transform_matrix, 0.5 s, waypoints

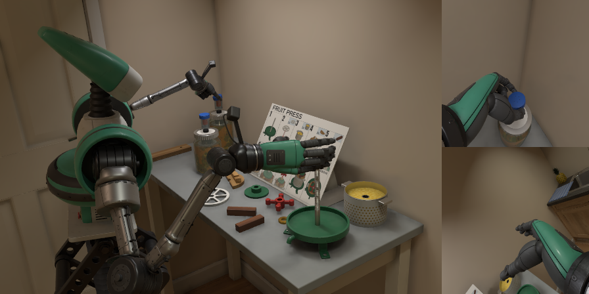R 468 -426 412, 80 58 -15, 59 -81 7, 96, tips 15 -12 123, 21 106 124, 4 106 125, -13 107 122, -28 104 102. L 557 642 249, 65 14 -75, 9 -99 -10, 24, tips 16 -20 124, 16 -73 125, 7 -45 64, -10 -43 57, -21 -41 52. Base. Camera 2 -1362 820, 25 90 -36, 95 -30 -8
right matrix: 0.082 0.589 0.804 0.468 0.141 -0.805 0.576 -0.426 0.987 0.066 -0.150 0.412; gripper: 0.096; thumb: 0.015 -0.012 0.123; index: 0.021 0.106 0.124; middle: 0.004 0.106 0.125; ring: -0.013 0.107 0.122; little: -0.028 0.104 0.102
left matrix: 0.752 0.090 0.653 0.557 0.001 -0.991 0.136 0.642 0.659 -0.102 -0.745 0.249; gripper: 0.024; thumb: 0.016 -0.020 0.124; index: 0.016 -0.073 0.125; middle: 0.007 -0.045 0.064; ring: -0.010 -0.043 0.057; little: -0.021 -0.041 0.052
base: 0.000 0.000 0.000

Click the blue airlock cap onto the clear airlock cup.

right matrix: 0.083 0.589 0.804 0.468 0.141 -0.805 0.576 -0.426 0.987 0.066 -0.150 0.411
left matrix: 0.753 0.091 0.652 0.557 0.002 -0.991 0.136 0.644 0.658 -0.101 -0.746 0.245; gripper: 0.009; thumb: 0.015 -0.027 0.123; index: 0.016 -0.068 0.125; middle: 0.007 -0.045 0.065; ring: -0.011 -0.042 0.057
